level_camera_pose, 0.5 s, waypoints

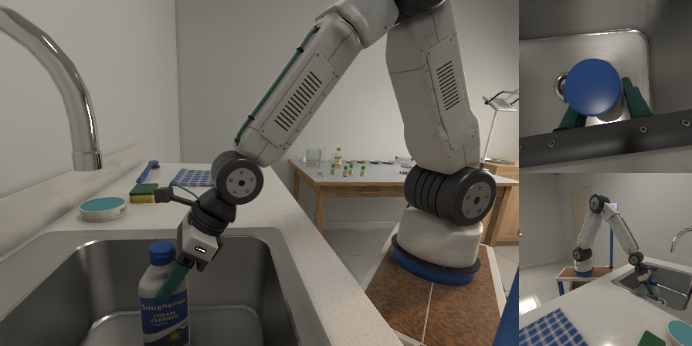R -151 298 379, -52 84 -15, -28 0 96, 46. Camera 1183, 1 24 97, 100 -4 0
R462575345448584485472500596046

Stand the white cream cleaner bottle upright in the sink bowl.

R463573345448584485472500596085
